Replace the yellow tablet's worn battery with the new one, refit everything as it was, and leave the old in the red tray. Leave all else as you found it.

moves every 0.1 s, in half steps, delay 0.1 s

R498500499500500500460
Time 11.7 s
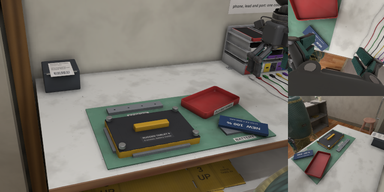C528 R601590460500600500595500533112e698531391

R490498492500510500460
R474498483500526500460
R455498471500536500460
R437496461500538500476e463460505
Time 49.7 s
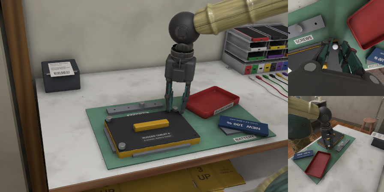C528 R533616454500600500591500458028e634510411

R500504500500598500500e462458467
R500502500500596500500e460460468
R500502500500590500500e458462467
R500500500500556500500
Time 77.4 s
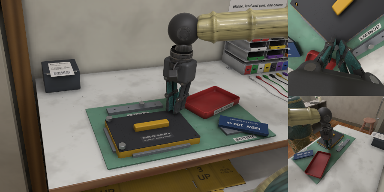C528 R532617454500600500411500545013e649546430

R500500500500396500500e505528510
R501500498500396500500
R501500498500396500500e504526508
R498500499500396500500
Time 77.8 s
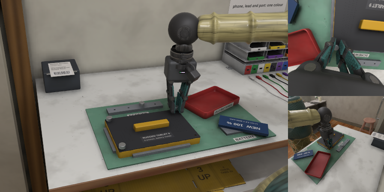C528 R533617454500600500406500467013e650552432

R498500499500398500500e501526509
R501498498500410500500
R500496500500448500500
R498492499
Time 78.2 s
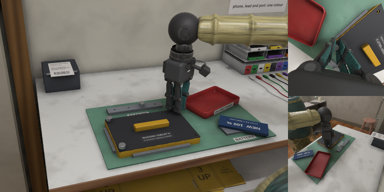C528 R533616454500600500442500418013e651556433

R498490499
R500492500
hold
hold
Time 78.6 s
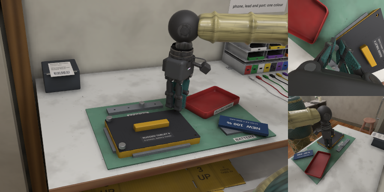C528 R532615454500600500443500418013e651555433

R494490504500516500500e494498500
R486482510500534500500e485492501
R474482523500538500500
R460486533500538500500
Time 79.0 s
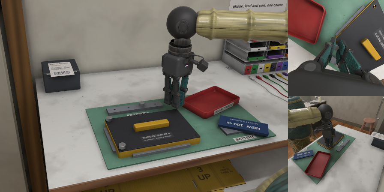C528 R529612456500600500428500431013e647553433

R453494541500538500500
R453500541500538500500e448496511
R461506536500536500500e457502509
R470510528502534501500e467500506
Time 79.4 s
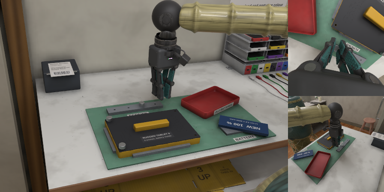C528 R520612465500600499411500455013e636552435

R482510515502526501500
R491510508502516501500
hold
R498502499
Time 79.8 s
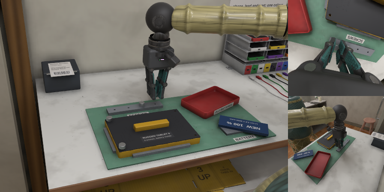C528 R517614468500600500405500468013e633552436

hold
hold
hold
R502512501
R504524501
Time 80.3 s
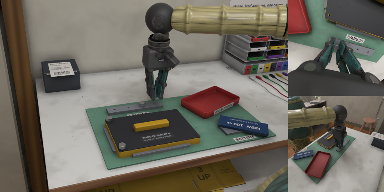C528 R517614468500600500406500467013e633552436

R502526501
R500520500
R498516499
R500512500e501512504
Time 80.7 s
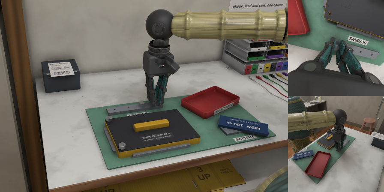C528 R518619468500600500406500467013e633553437

R501506498
R501502498
hold
hold
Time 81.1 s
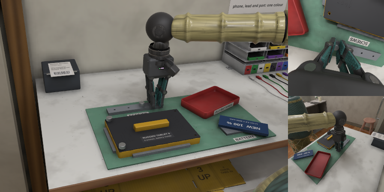C528 R518620468500600500406500467013e633555437

R498502499498500499510
R498502499498500499509
R500502500500500500500
hold
hold
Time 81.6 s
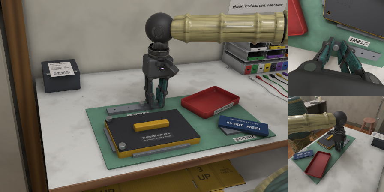C528 R518621468500600500406500467022e633555437

hold
R498484499500502500500
R497466497500504500516
R481456481500518500500
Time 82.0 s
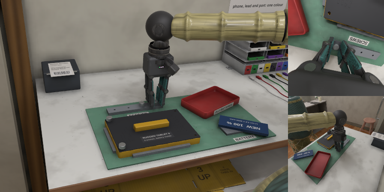C528 R518617468500600500405500469023e633553436

R463456465500532500500e471470493
R443470448500538500500e456472494
R431488435500538500500e442474496
R426496430500538500500e434474495
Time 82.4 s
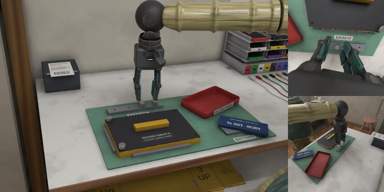C528 R506611457500600500400500495038e624546435

R426498430500538500500e433476493
R431500435500538500500e434478491
R437502442498538499500e438480490
R446504451500536500500e449482490
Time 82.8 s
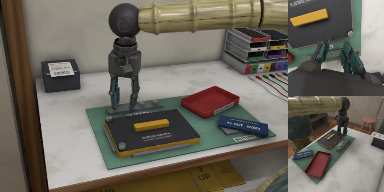C528 R491611443500600500403500525038e609541433

R460506462500534500500
R475508475499526502500
R485510487499514502500
R496508494500506500500
